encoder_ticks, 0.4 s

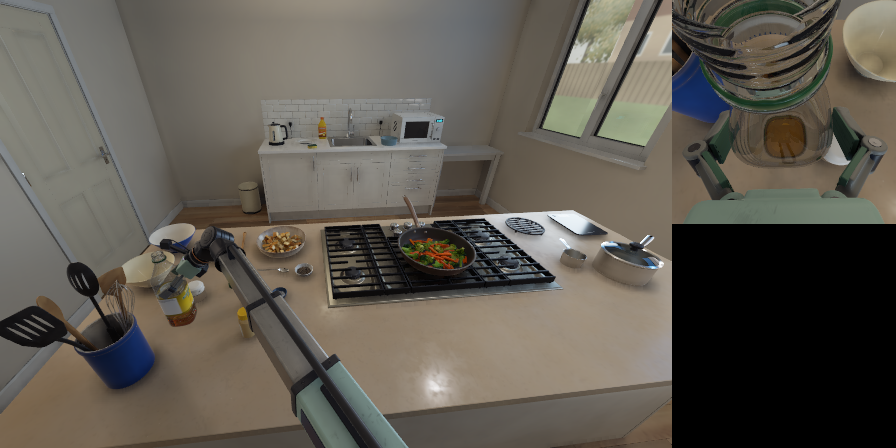R joints -34 96 175 177 46 -73 -66, 704 626 153, -7 77 -63, 100 9 0, 96. Torso joints 631. Camera 45 161 730, 86 -8 -51, -9 -100 0
1663,3145,175,177,2567,1222,1295,96,631

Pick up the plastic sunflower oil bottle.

1662,3143,175,177,2567,1223,1294,75,631
